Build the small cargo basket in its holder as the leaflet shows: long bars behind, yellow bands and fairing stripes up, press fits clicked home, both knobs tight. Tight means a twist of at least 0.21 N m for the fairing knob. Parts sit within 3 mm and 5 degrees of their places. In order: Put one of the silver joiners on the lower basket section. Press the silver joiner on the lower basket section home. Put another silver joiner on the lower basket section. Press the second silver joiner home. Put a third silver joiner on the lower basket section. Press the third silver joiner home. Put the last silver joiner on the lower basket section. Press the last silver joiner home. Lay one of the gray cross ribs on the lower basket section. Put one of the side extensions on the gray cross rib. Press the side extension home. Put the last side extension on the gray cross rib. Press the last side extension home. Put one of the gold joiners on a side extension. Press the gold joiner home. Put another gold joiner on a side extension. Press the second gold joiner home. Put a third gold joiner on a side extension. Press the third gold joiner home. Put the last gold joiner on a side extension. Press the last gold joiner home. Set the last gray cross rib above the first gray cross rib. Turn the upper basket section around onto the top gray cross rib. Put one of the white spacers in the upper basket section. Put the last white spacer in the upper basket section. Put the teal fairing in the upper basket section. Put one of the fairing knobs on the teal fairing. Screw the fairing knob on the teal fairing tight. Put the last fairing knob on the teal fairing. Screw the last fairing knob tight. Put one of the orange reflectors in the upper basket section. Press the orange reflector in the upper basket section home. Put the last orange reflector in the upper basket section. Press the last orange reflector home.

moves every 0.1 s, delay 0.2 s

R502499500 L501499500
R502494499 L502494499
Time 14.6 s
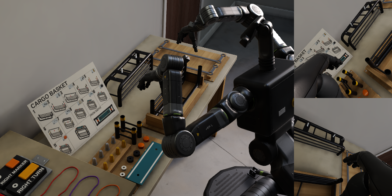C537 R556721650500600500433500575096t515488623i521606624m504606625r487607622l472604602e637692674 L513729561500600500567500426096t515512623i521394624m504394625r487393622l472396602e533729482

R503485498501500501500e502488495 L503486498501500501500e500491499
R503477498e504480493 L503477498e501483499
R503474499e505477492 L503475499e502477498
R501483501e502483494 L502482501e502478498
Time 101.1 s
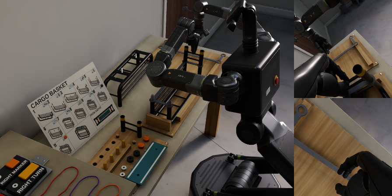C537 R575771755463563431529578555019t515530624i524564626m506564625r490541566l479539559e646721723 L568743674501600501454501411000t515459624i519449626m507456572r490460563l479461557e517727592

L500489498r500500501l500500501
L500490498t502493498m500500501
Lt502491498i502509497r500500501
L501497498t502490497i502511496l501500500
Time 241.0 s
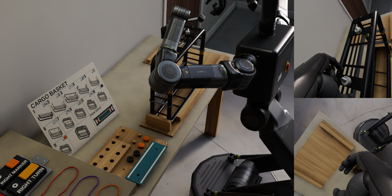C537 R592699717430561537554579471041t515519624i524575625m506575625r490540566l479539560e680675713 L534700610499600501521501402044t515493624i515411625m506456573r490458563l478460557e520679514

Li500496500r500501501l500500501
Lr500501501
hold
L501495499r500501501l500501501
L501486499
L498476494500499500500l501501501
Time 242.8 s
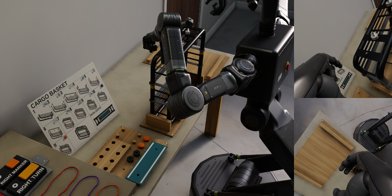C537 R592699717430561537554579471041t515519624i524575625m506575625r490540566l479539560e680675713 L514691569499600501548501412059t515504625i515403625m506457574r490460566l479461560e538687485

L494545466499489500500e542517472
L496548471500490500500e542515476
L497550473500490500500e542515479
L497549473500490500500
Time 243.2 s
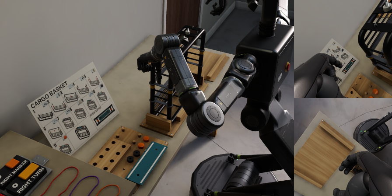C537 R592699716430561537554579471041t515519624i524575625m506575625r490540566l479539560e680675713 L509705553499600500561501421059t515504625i515403625m506457574r490460566l479461560e554694472

L498551472500489500500
L497550472500489500500
L497550473500490500500
L497549473500490500500e530503493
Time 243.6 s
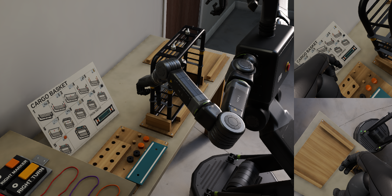C537 R592698716430561537554579471041t515519624i524575625m506575625r490540566l479539560e680675713 L507728541499600501573501432059t515504625i515403625m506457574r490460566l479461560e574698464

L497551472500490500500e526503495
L497551473500491500500e520503497
L498551476500493500500e514501498
L498549480500494501500e509503499
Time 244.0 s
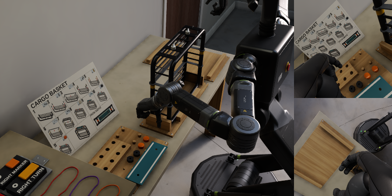C537 R592698716430561537554579471041t515519624i524575625m506575625r490540566l479539560e680675713 L506748529499600501582501442059t515504625i515403625m506457574r490460566l479461560e584699462

L498543485500495501500
L498538489499496500500
L499534493499497500500
L499532496500497500500e494507501
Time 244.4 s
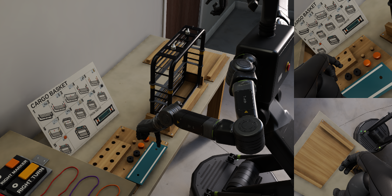C537 R592698716430561537554579471041t515519624i524575625m506575625r490540566l479539560e680675713 L505767522499600501586501449059t515504625i515403625m506457574r490460566l479461560e585700462

L499532498500497500500e492510502
L499530499e491510502
L500528500
L500520500500499500500
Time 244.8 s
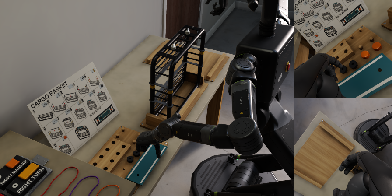C537 R592699716430561537554579471041t515519624i524575625m506575625r490540566l479539560e680676713 L505780520499600501588501452059t515504625i515403625m506457574r490460566l479461560e582702463

L500511500
hold
hold
hold
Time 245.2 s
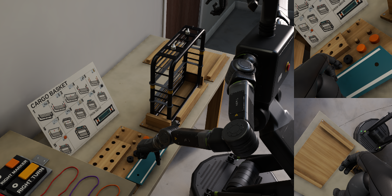C537 R592698716430561537554579471041t515519624i524575625m506575625r490540566l479539560e680675713 L505788520499600501588501453059t515504625i515403625m506457574r490460566l479461560e580704463

hold
L499499501
L499499502
hold
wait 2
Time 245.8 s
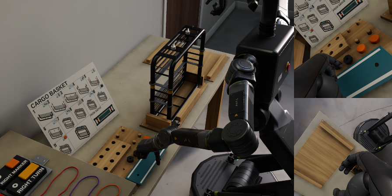C537 R592698716430561537554579471041t515519624i524575625m506575625r490540566l479539560e680675713 L505787520499600500588501453059t515504625i515403625m506457574r490460566l479461560e580704463

L499505501500500501500
L499510501
L500513501
L500512501
L500508501
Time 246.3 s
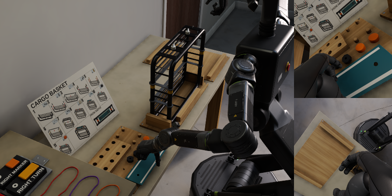C537 R592698716430561537554579471041t515519624i524575625m506575625r490540566l479539560e680675713 L505791520499600501588502453059t515504625i515403625m506457574r490460566l479461560e579706464

hold
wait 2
Lt500496500i500505500
hold
Lt500496500i500504500
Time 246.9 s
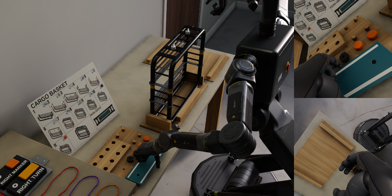C537 R592698716430561537554579471041t515519624i524575625m506575625r490540566l479539560e680675713 L505793520498600501588502453058t515503625i515404626m506457574r490460566l479461560e578706464

Lt500496500i500505500
Lt500499500i499500500
Lt500496501i500505501l500500499
Lt500490501i501510501m500500497r500500497l500500498
Lt500485501i501516501l501500497
L500494500i501514500m500500497r500500497
L499484500m500500497r500500497l501499497
